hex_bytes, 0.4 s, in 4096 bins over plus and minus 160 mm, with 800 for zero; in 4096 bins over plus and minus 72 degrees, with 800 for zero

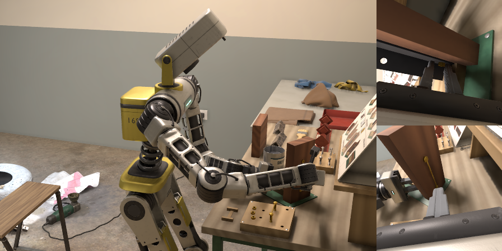R 402 703 1441, 24 47 85, 96 0 -27, 0. L 372 792 1581, 97 24 -4, -24 95 -18, 21. Base. Camera 1667, 0 33 94, 100 0 0

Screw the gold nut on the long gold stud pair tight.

800800800800800800FFF8017CE7FA48E7F9569C16800800800
